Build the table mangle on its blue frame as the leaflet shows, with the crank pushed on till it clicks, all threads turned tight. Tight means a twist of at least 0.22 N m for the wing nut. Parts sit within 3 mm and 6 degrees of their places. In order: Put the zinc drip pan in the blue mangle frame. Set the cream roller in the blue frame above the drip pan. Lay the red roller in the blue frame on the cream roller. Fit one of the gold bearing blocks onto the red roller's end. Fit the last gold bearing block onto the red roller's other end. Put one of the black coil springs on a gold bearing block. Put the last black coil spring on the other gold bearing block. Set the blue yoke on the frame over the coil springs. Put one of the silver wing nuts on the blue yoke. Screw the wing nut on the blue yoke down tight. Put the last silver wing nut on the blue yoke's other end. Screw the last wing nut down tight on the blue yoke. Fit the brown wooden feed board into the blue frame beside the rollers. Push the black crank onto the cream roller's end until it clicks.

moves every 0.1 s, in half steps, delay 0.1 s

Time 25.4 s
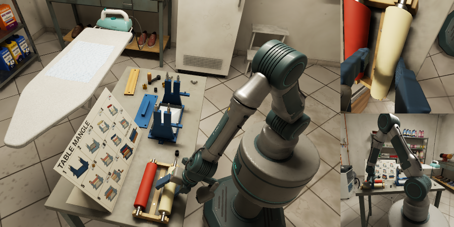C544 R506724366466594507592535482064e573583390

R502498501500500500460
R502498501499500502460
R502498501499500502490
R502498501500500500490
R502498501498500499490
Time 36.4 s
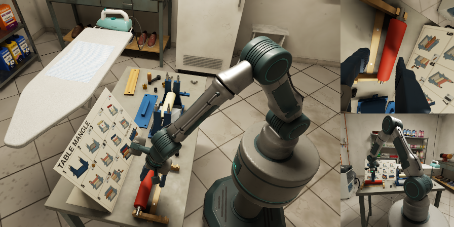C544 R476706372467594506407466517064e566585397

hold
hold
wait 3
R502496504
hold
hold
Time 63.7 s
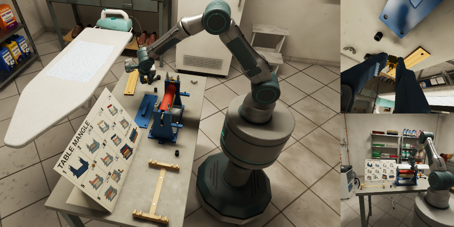C544 R462703523483589542406498467024e552587482

R530426413500474497500
R532430410498472499500
R534430408498470499500
R533434406498468499500
R533436406499468502500
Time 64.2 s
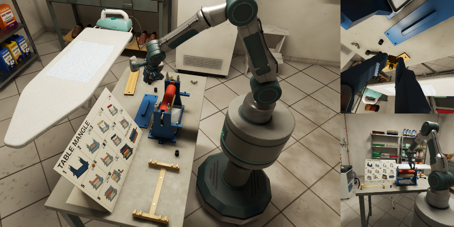C544 R469686503475589537415498447024e566577475

R532438405499468502500
R534440404499468502500
R535442400499466502500
R535444400498464503500
R536448398498464503500
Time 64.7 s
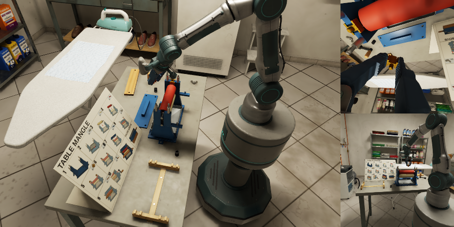C544 R477671479464589529434497425024e585570469

R535452397500462503500
R536456395500462503500
R537460394499462502500
R538474392500462500500
R536494398502462497500
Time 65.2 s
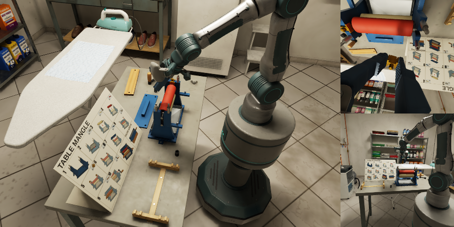C544 R487658450453587514464496407024e602567469

R525530427503472492500
R515558462501484491500
R506568485500492493500
R505556496
R504538501
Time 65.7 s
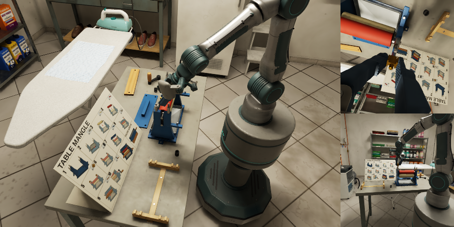C544 R492668437455589508481500402024e599567466

R503524502
R502512501
hold
hold
hold
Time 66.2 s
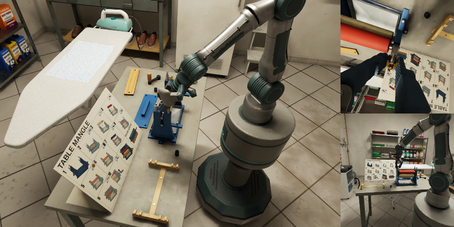C544 R492674436456589508482500402024e596568465

hold
hold
R502496504
hold
R502496504
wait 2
R503510502499498502500
R503524502
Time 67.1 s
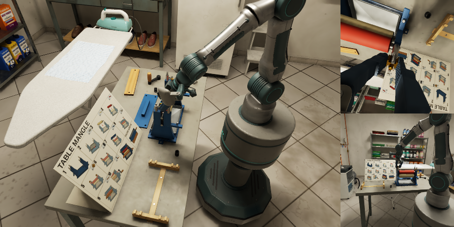C544 R492674437456589508482500402024e596568465

R503532502499498502500
R504530501
R504524501
R503516502
hold
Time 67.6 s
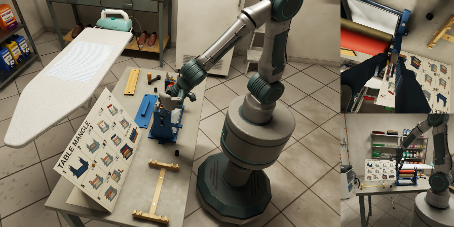C544 R492682437454589507483499401024e592569464

R504500501
hold
hold
R503500502500500500510
R503500502500500500508
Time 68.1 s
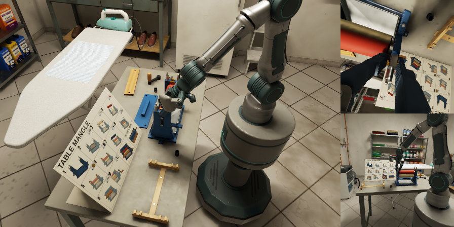C544 R492682437454589507483499401024e592569464

hold
hold
hold
R502498501
R503498500
hold
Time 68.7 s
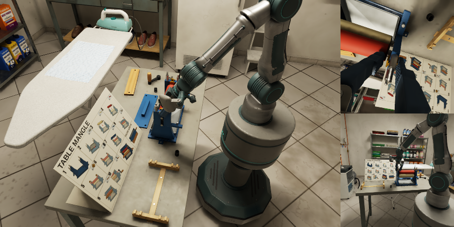C544 R492682437455589507483499401032e592569463

hold
R502496501
hold
R503494500
R511480498
R521460495499500502503
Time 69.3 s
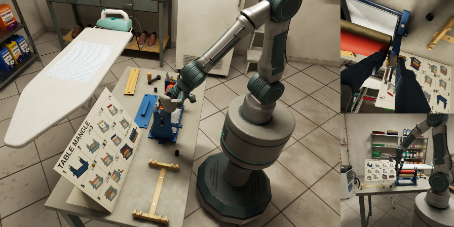C544 R492681436455589507483499401032e593568464

R527432493497502508500
R535420486495502514500
R553440464494498515500
R569478441495494514500
R575524430499492509500
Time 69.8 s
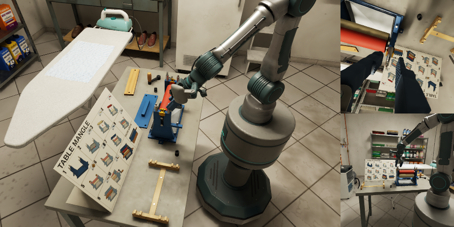C544 R502668431447585504484494402035e607566469

R569556431500490503500
R559580439502490497500
R548592446503492495500
R535602454505498493500
R521604464505502493500
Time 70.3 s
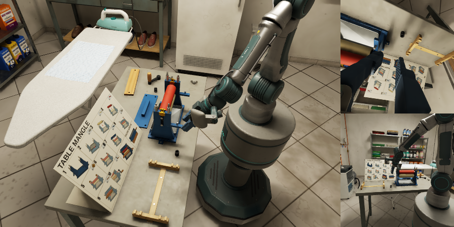C544 R517685415446584502490496401035e605567465

R505600476503504492500
R495588487502506494500
R488568496501510496500
R484552501500510497500
R485534504498508499500
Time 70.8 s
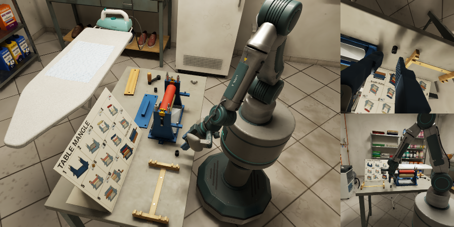C544 R516707410451587508484500401035e588573446

R489522505
R496508502500502500500
R502502501
hold
hold
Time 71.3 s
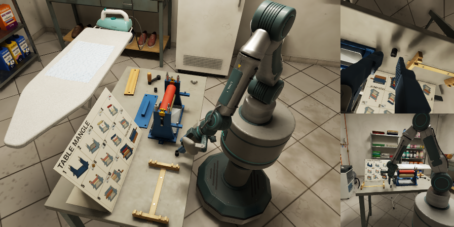C544 R514712411451587509481500402035e582576442

R489516505
R478536506
R473548507
R475542507
R483532507
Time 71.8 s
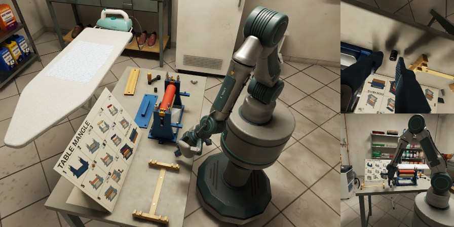C544 R509721412452587510481500402035e574581437

R488520506
R497508505
R500500503
hold
R502498501499500502465
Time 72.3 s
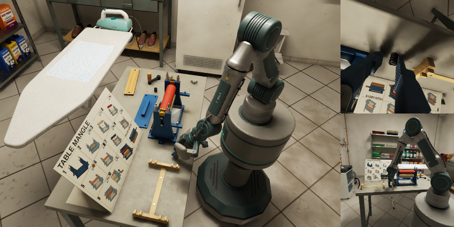C544 R507724413452587509481500402035e571582436

hold
hold
hold
hold
hold
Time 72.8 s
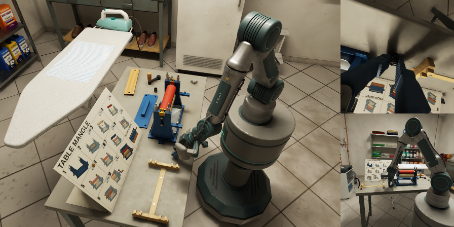C544 R507724413451587509481499402017e571583436

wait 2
R491478499
R477458494500500503500
R450440491501500506500
R430434491503500507500
R422424498501502508500
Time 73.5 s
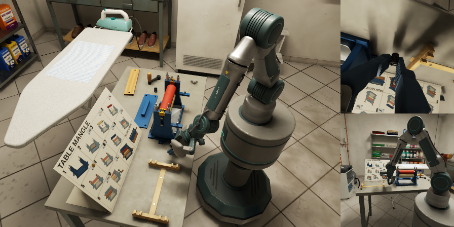C544 R498714411449585510481500402017e573580439

R429414506501504508500
R438406517501504508500
R446404523503502507500
R455404532501502506500
R462402536499502504500
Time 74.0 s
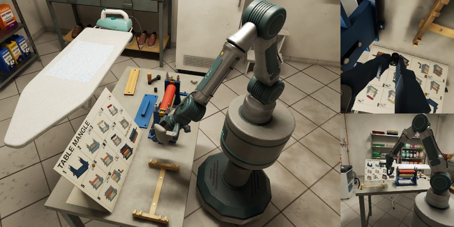C544 R482692415444582512479500402017e578575448

R470400542498502503500
R478402548
R490404555497502500500
R504410560498500499500
R531426564499498494500
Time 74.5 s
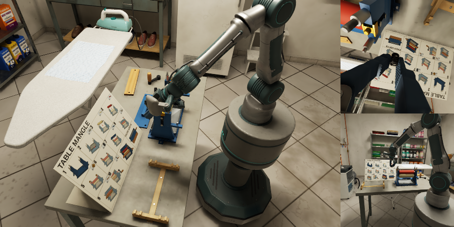C544 R477670425444582510478497403017e586571457

R551450563501498491500
R559484552501496488500
R555516537501494488500
R535538520501496491500
R517542507
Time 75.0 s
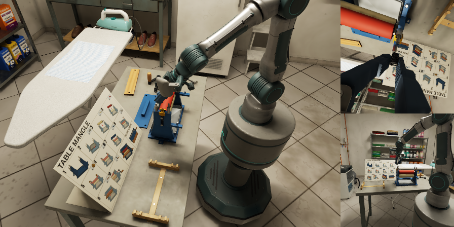C544 R489665438450586508482499402017e600567467

R504536501
R503522500
R504508501
hold
R502498501
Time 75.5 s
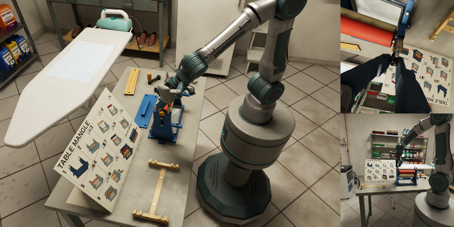C544 R489671438451587509481499402017e597567466

hold
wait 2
R502504501
R503512500
R503518500
R502516501
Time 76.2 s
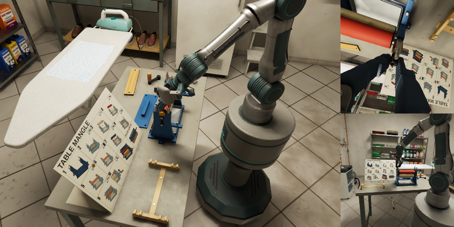C544 R489674438451587509481499402017e596568465

R503510507
R503502510
R504500508
hold
R503504502
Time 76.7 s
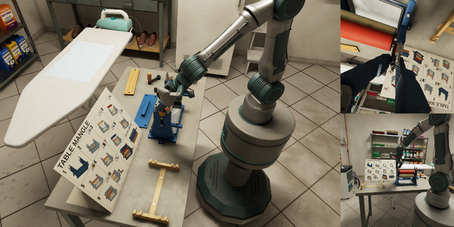C544 R489675439450586508482499402017e595568465

R502506501
R501508498
R500504497
R500500497502500501500
R501498498
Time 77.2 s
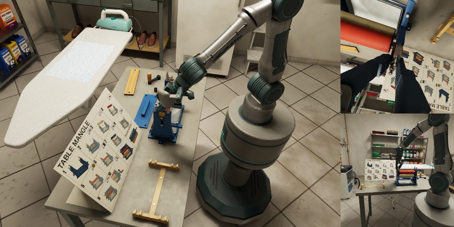C544 R489677438451586509481500402017e594568464

hold
hold
R502498501500500500513
hold
hold
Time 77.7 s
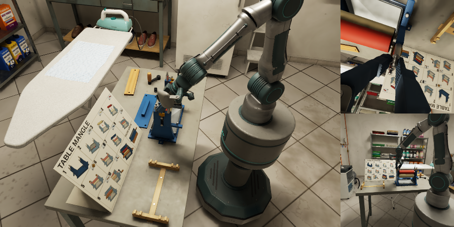C544 R489677438450586510481500402029e593568464

hold
hold
R503496500
R502496497
hold
hold
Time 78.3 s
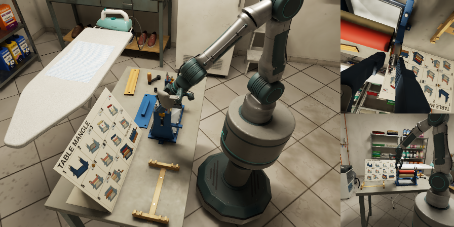C544 R489677437450586510481500402030e593568464

hold
R516476499
R523454499498500499505
R502434511496496502500
R468432531493494503500
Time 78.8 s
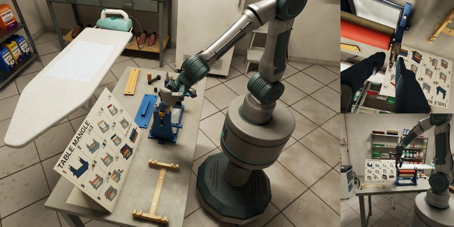C544 R491670438450586508482499402035e599567466

R450444563493494503500
R454460588494494501500
R467476607496494499500
R478486612497494500500
R488498617
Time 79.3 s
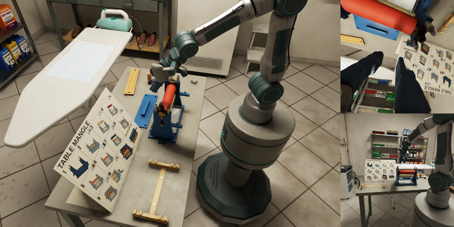C544 R480661459450586501487494401035e599567471

R493504616499496502500
R499512615500496500500
R503518616502496501500
R504524614502496504500
R507528613502496504500
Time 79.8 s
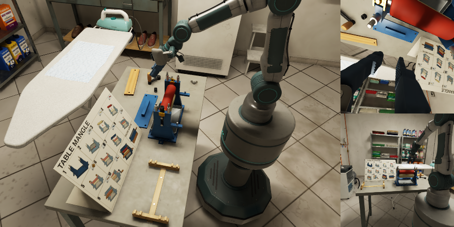C544 R479664486449586498491493401035e598567474

R508534612503496502500
R511538609505496503500
R511546604
R512554600505496503500
R512566593506496502500
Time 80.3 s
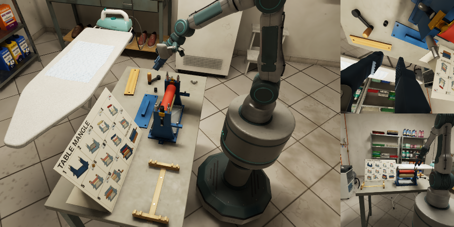C544 R480674514446584498494494400035e591569482

R514576584507494500500
R514588567507490497500
R512596545505488496500
R509594519503486495500
R506584495503484495500
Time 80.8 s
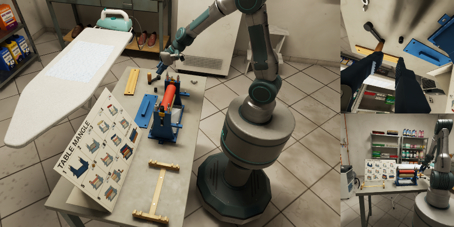C544 R483696532447585497502498400035e578575495

R504568481505484496500
R502552477504486498500
R500534480503490500500
R500522483501492498500
hold
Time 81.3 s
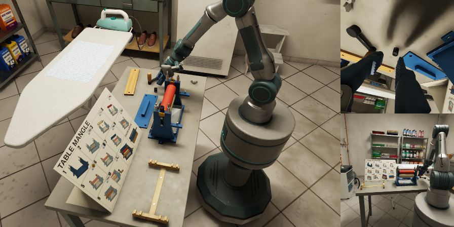C544 R483711528451587493514500401035e567581501

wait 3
R501498498
hold
R501500496
hold
hold
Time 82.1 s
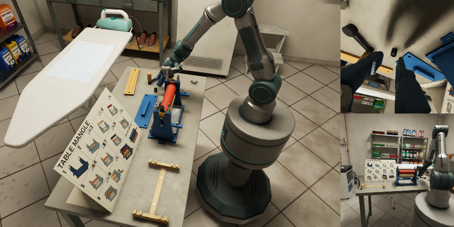C544 R483712527451587492515500401035e567581501

hold
R490518497
R480538498
R472548497502500501500
R474542499
